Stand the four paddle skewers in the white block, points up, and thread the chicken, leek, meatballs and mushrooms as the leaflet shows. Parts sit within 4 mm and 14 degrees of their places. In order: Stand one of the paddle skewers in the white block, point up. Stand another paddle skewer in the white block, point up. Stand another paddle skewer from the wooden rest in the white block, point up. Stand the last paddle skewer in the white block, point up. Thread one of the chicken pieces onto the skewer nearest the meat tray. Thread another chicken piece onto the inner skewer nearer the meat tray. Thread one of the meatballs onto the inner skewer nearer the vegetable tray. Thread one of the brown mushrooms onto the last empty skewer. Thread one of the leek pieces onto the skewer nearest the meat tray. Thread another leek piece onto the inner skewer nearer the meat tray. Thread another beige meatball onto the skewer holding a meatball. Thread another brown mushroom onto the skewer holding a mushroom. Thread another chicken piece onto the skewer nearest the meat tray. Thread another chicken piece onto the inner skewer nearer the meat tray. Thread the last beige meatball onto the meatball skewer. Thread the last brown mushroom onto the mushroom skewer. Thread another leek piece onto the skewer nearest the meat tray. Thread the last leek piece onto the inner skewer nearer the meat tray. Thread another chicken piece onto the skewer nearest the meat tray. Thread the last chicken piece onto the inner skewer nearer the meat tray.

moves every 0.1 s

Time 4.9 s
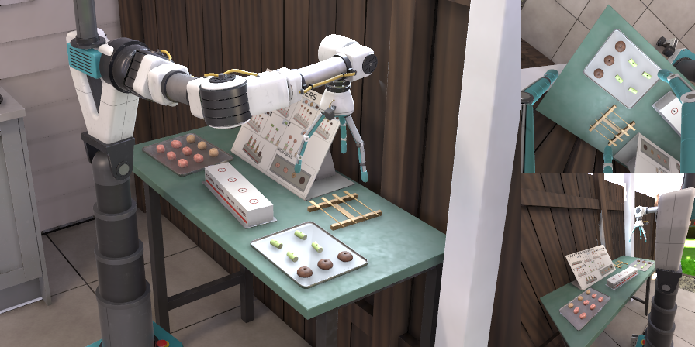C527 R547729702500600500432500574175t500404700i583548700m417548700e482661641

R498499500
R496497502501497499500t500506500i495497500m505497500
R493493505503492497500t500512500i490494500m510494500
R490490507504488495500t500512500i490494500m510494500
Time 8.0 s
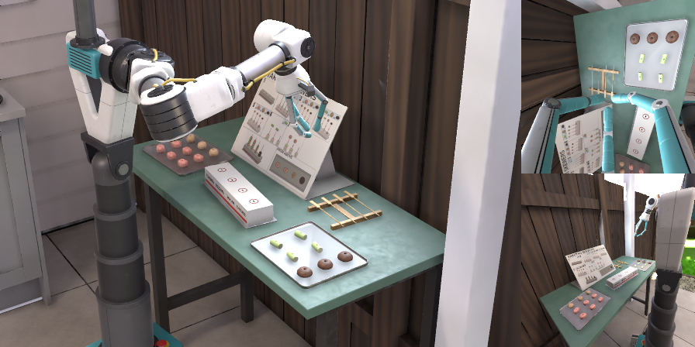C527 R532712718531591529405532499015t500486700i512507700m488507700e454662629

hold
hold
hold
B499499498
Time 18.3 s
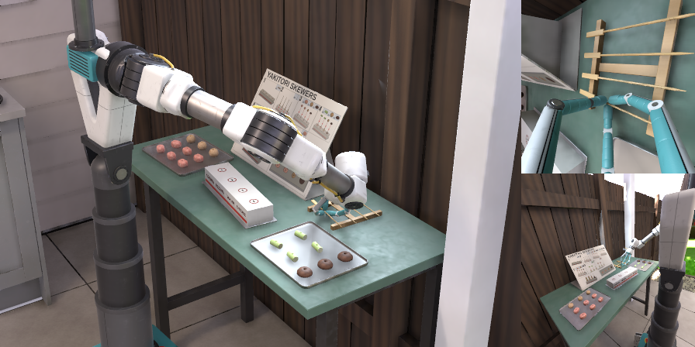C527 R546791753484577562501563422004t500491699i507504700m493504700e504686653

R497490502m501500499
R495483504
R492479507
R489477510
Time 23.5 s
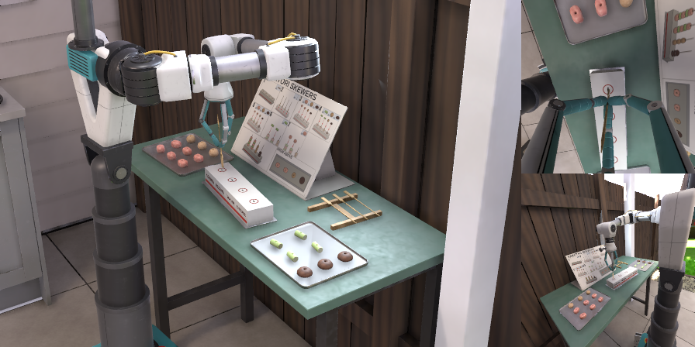C527 R470759803500600500599500483001t500492700i505503699m494503699e524670736

R497503500500511500500
R497502500500507500500t500502499
R498501500
hold
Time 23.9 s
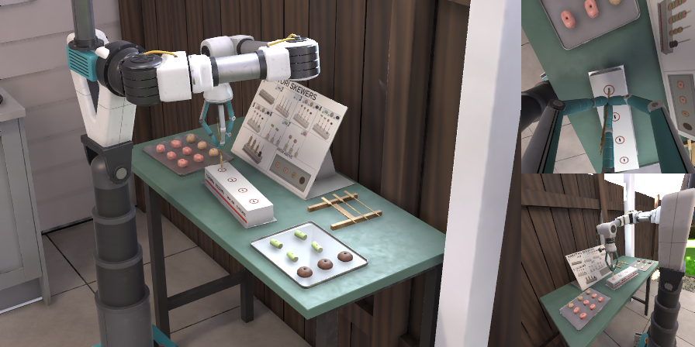C527 R470760803500600500596500473001t500493699i506503699m494504699e524671736

hold
hold
hold
R498500500
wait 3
R499500500
hold
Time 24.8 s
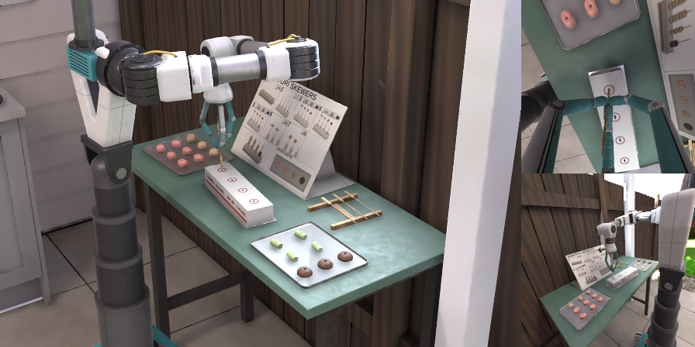C527 R469761803500600500596500473001t500493699i506503699m494504699e524671736

R499501500e500498498
R499502500
R499503500
R499503500
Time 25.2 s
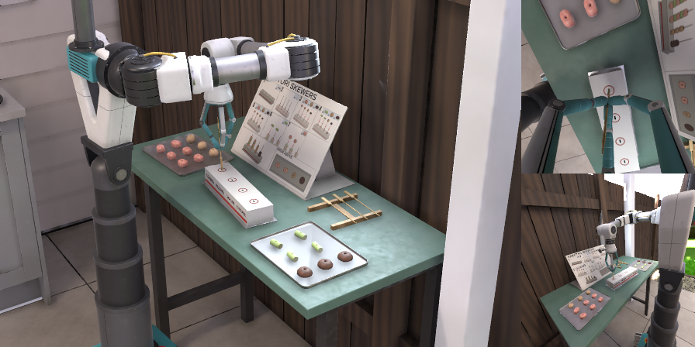C527 R470762803500600500596500473001t500493699i506503699m494504699e524671736

R499505500
R498506500
R498504500
hold
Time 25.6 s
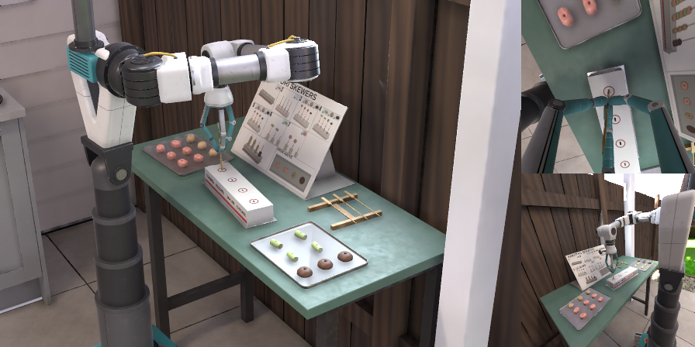C527 R470764803500600500596500473001t500493699i506503699m494504699e524672736

hold
R500503499
R501508499
R501515499
R500519499
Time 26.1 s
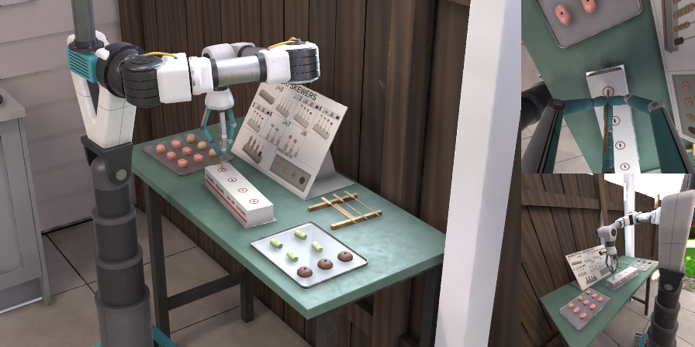C527 R470766803500600500596500473001t500493699i506503699m494504699e524674736

R499520500
R499519500
R499513500
hold
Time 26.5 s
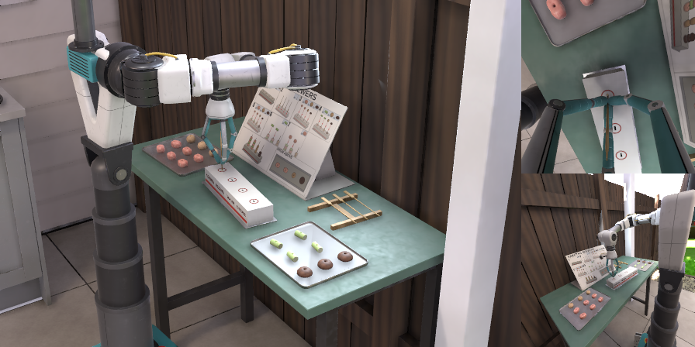C527 R470774802500600499596500473001t500493699i506503699m495504699e524678736

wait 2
Ri499499500
Rt500501500m501500500
Rt500499500i501500500m499500500
Rt500498500i501501500m498501500
Rt500498500i502501500m498501500
Rt500497500i502502500m498501500
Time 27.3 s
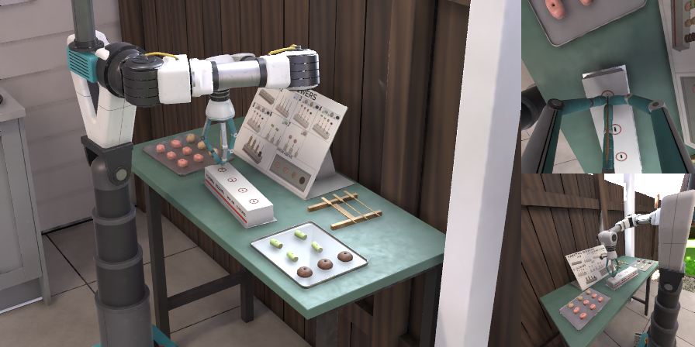C527 R471774802500600500596500473004t500491699i507504699m493505699e524678736

Rt500496500i504502500m496502500
Rt500496500i504502500
hold
Rm498501500
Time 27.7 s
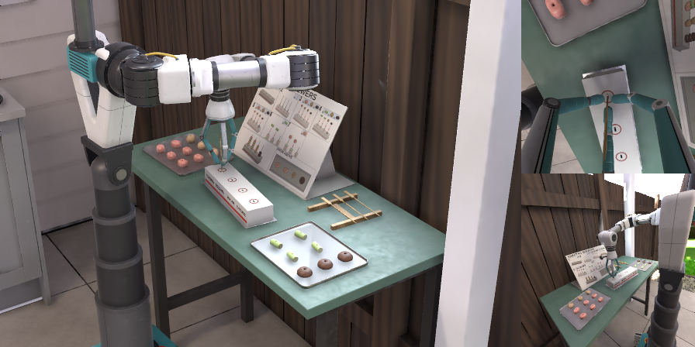C527 R471774802500600500596500473012t500487699i511506699m489506699e524678736

R498496501
R498481501
R498463501
R499447500e500470493
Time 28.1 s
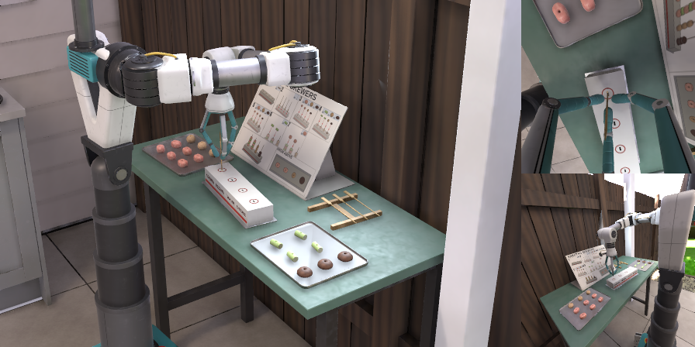C527 R470766803500600500596500473014t500486699i512507699m488507699e524675736

R500440498
R504440494500502500500
R510449485500505500500
R524467470499510500500
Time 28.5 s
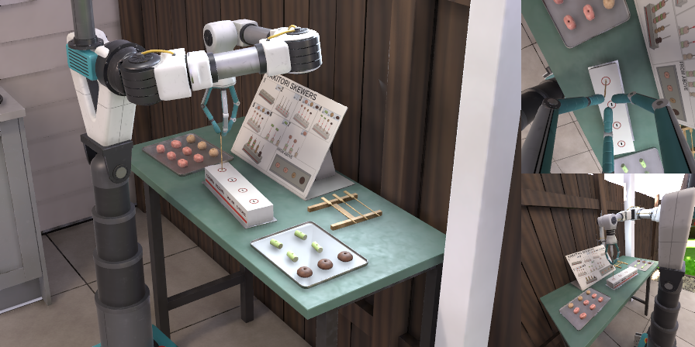C527 R472748801500600500596500470014t500486699i512507699m488507699e524664730

R536484456499515500500
R545496447500518500500e501503420
R547500444500519500500e496504414
R546500444500519500500
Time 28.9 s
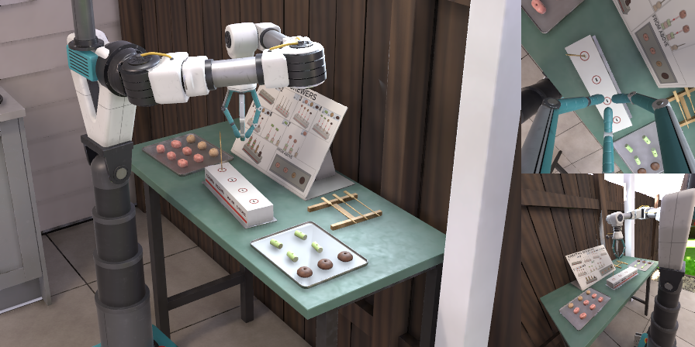C527 R489744781500600501586500449014t500486699i512507699m488507699e525663704

R546500445499519500500
R546501446499519499500
R547502447500519499500
R548507450503520500500
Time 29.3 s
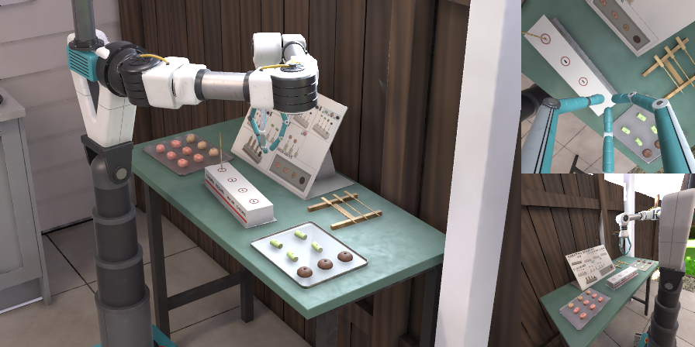C527 R507745761500600501572501430014t500486699i512507699m488507699e518668676

R550515454508522501500
R552528464515524503500t500501500i499499500
R552539475521524505500i500500501
R549549487526523507500i499499500
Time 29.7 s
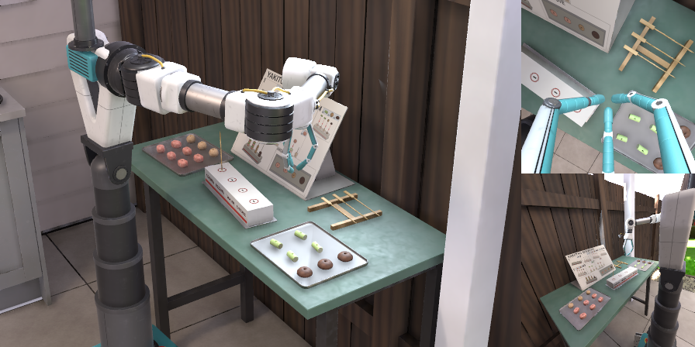C527 R525756750497598521548520415014t500487699i511506700m488507699e505675653

R545554496529522508500i500501500m500499501
R541553502529520509500t500499500
R537550504528517509500
R534545504525515509500i501500500m501500500
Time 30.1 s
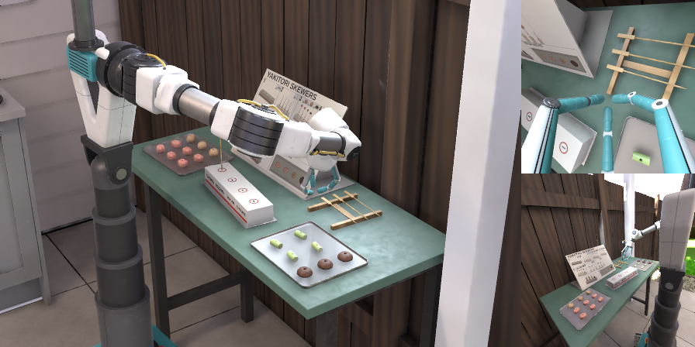C527 R540774753493584554524554419014t500486699i511507699m488506700e498679645

R530540503522513508500
R523529502516510506500
R512516502509506502500
R503505503504503500500
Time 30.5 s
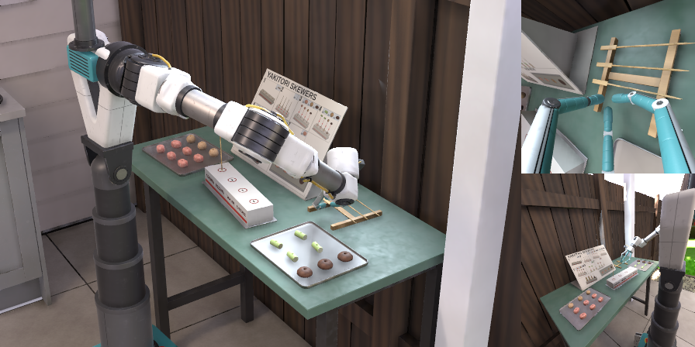C527 R547783753494574567511568427014t500486699i512507700m488507700e500683647

hold
hold
hold
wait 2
R497497501
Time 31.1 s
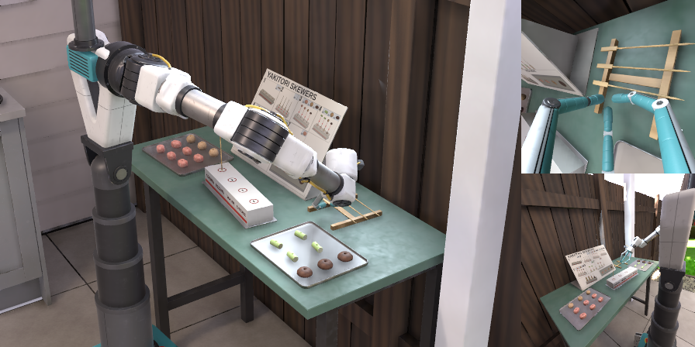C527 R548783754495573568511569428014t500486699i512507700m488507700e500683647

hold
R498497501
hold
hold
R508504505
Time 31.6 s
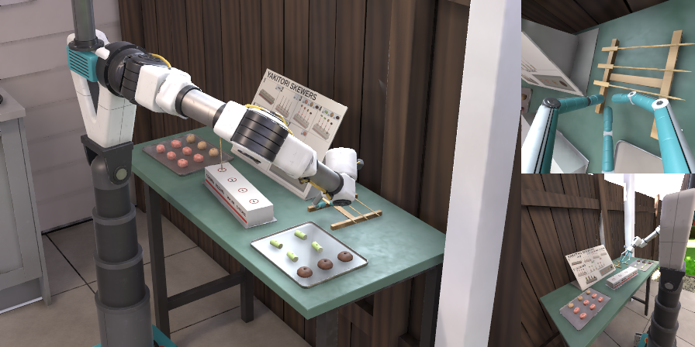C527 R547783754495573568511569428014t500486699i512507700m488507700e499683647

R517510509e516505518
R519513511
R515512509
R507511505
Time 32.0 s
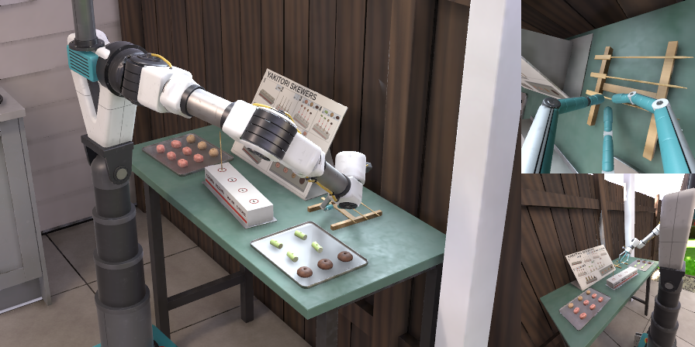C527 R554787757494573569511569428014t500486699i512507699m488507700e504685653

R503511502
hold
R500503501
hold
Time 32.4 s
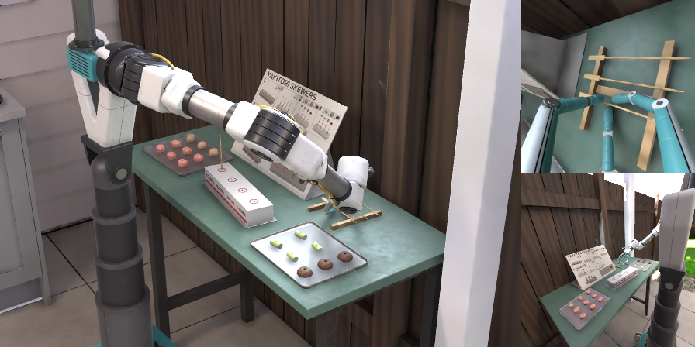C527 R555791758495573568511569428014t500486699i512507699m488507700e506686655

hold
Rt500502500i498499500m503498500
Rt500504500i496498500m504498500
Rt500504500i496498500
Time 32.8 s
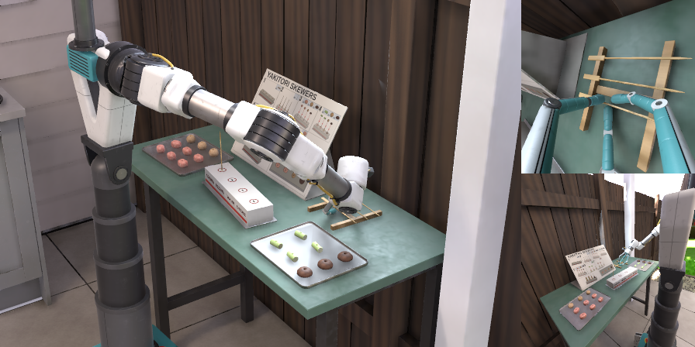C527 R555791758495573568511569428010t500488699i510506699m491505700e506686655

Rt500501500i498499500m502499499
Rt500501500i499499500m503498499
Ri499499500
hold
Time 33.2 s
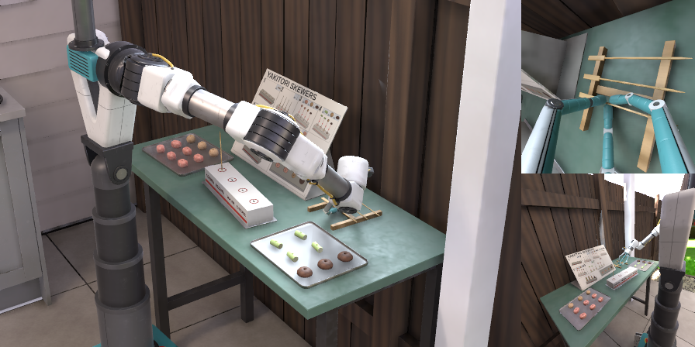C527 R555791758495573568511569428005t500490699i508505699m493504699e506686655

hold
hold
hold
R499498500
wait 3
R498498500
hold
R497497499
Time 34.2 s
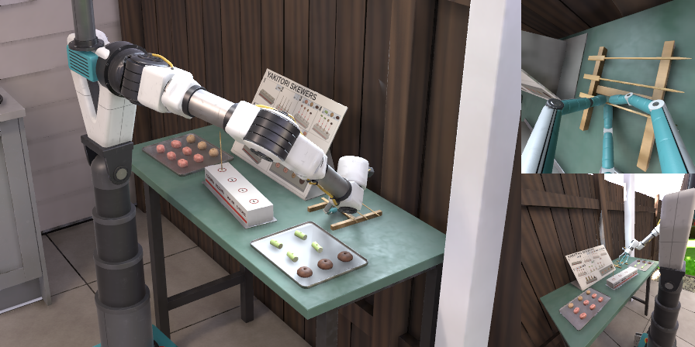C527 R555791758495573568511569428004t500490699i508504700m493504699e506686655

R497497500500500501500
R497495500
R497494501
R495488502
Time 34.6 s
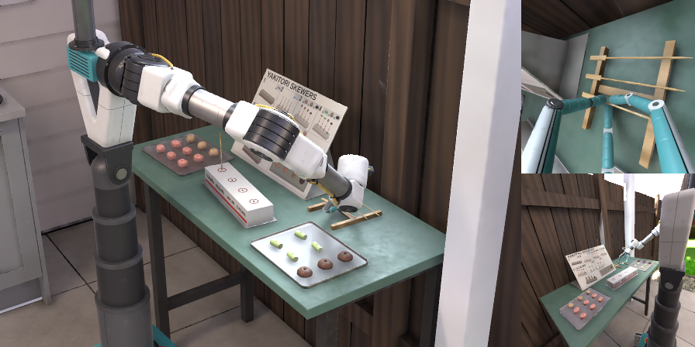C527 R554789758494573569510569428004t500490699i508504700m494504699e506686655

R492483503
R490479506t500501500i498499500
R488479509
R487480512t500501500
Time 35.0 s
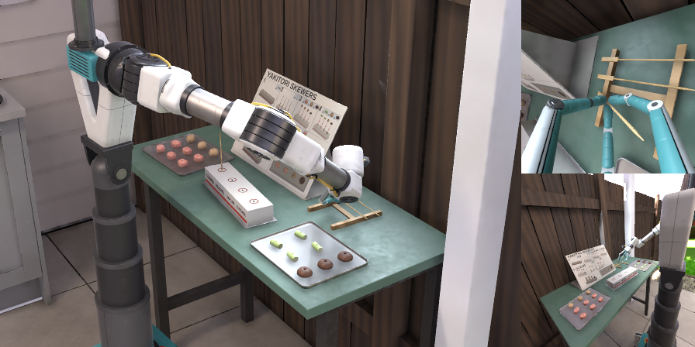C527 R551783760494573569510569428002t500491699i506503700m494503699e504684652

R488482512t500501500i499500499
R491488508500500500500
hold
R497497501m499500500
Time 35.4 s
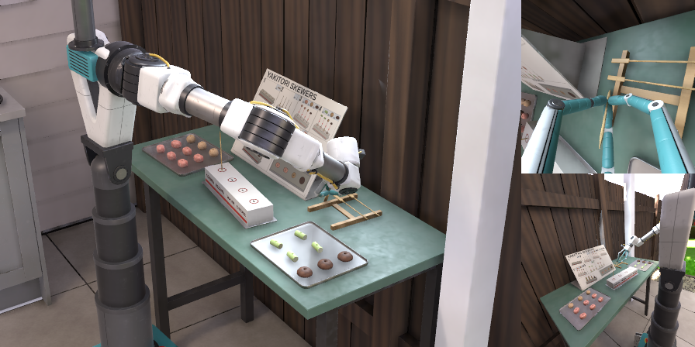C527 R549780763495573568510569428002t500491700i506504699m494503699e503683651

Rm501499500
Rt500501500
Rm502499500
Ri499499500
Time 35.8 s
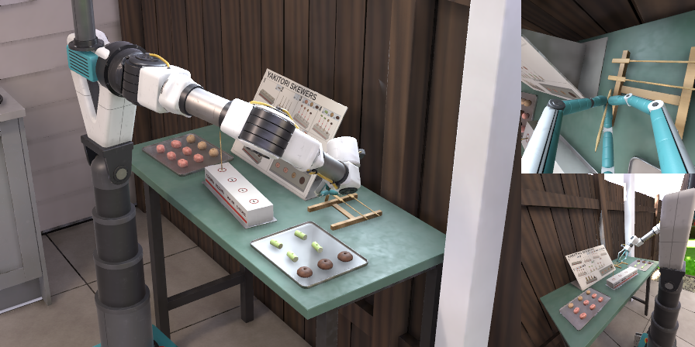C527 R549779763495573569510569428001t500492700i506504699m494503699e503683651

Rt500501499
hold
hold
hold
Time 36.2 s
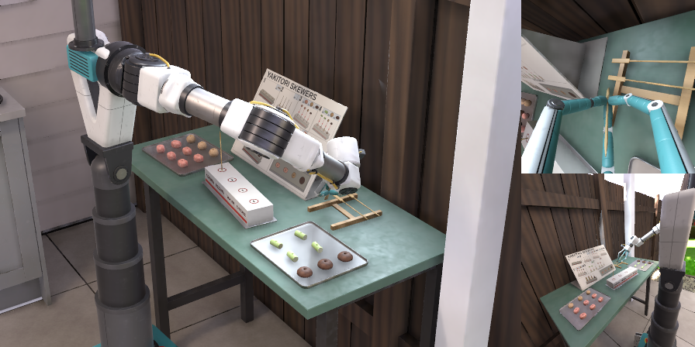C527 R549779763494573569510569428001t500492699i506503699m495503699e503683651

R492489505494503497500i498499499m502499499
R487479509487505493500t500502500
R483471512482507490500
R484473512480508489500
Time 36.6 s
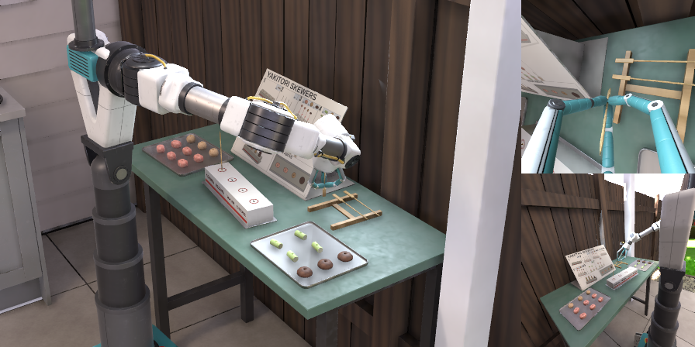C527 R546775764502580560511559420001t500492699i505503699m495503699e503680651

R485475511479508488500m502498499
R484475509476505486500
R481474505474499485500e522477532
R476475497473487487500e519477529
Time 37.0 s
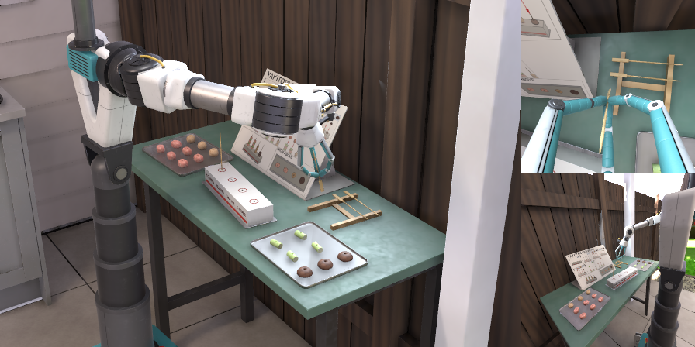C527 R540765766521592532515529406001t500492699i505503699m495503699e509674658

R472477488474475491500e511480518
R469481480477465496500
R469483477480460500500
R467485479483458503500
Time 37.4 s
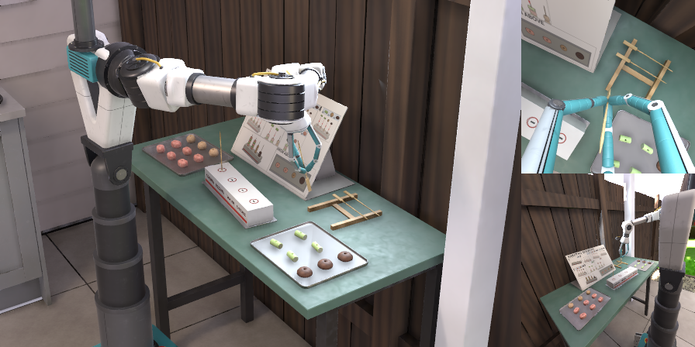C527 R530759758517597514555503417001t500492699i505503699m495503699e511668662

R466486483485458504500
R464487489487457505500
R461488496489457506500e504493508
R456489506491457506500e509489517
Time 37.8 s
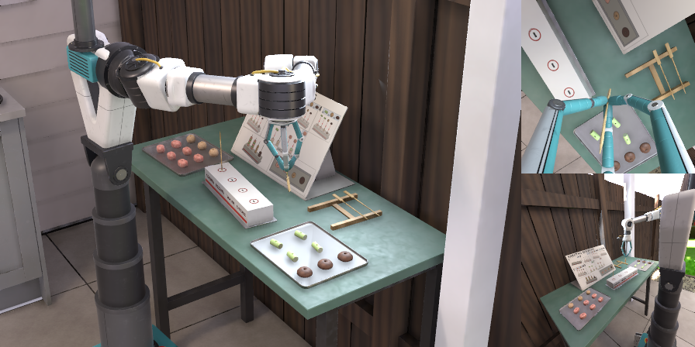C527 R516755754506600505590497457001t500492699i505503699m495503699e511667663

R452491517492457505500e516487530
R447494531494460504500e521483548
R445497544496464503500
R444499553498468502500
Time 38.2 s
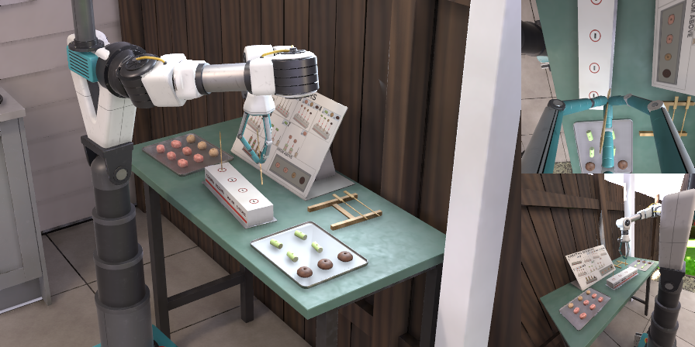C527 R498753765501600499600499504001t500492699i505503699m495503699e519660680

R446500556500471501500
R450502552501475501500e511491575
R458505544501480501500
R472511529501487500500
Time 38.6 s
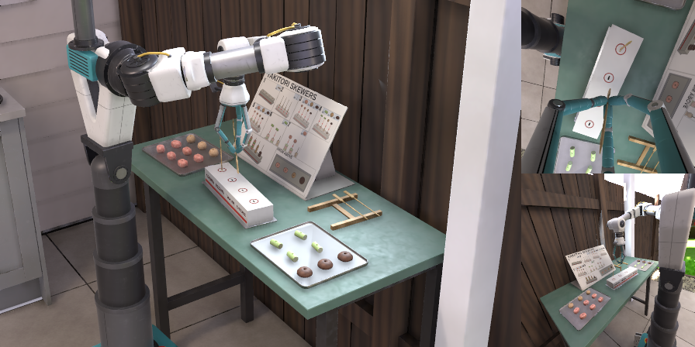C527 R481755783500600499594500534001t500492699i505503699m495503699e524655709

R484516515501493500500
R493512505
hold
hold
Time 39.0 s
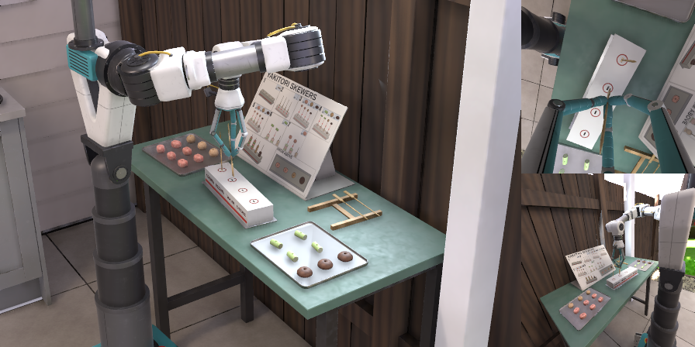C527 R479759786500600500593500538001t500492699i505503699m495503699e525658716

R499499499
hold
R498500500
R497503500500499500500
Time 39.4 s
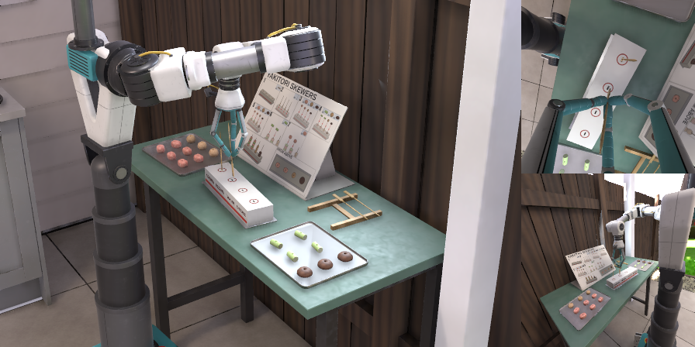C527 R479759785500600500593500538001t500492699i505503699m495503699e525658716

R495505499
hold
hold
hold
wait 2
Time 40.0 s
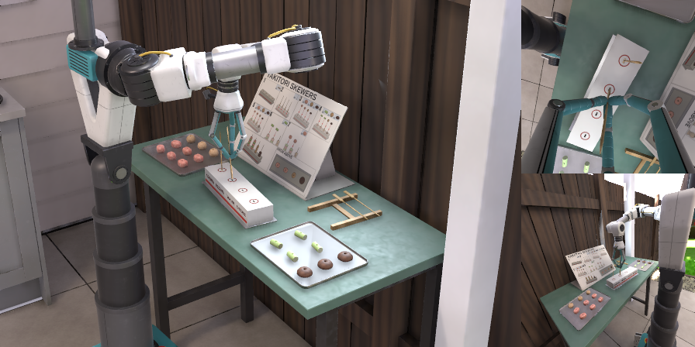C527 R478760785500600500592500538001t500492699i505503699m495503699e525659717

R498500501
hold
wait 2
R499500500
R499500499
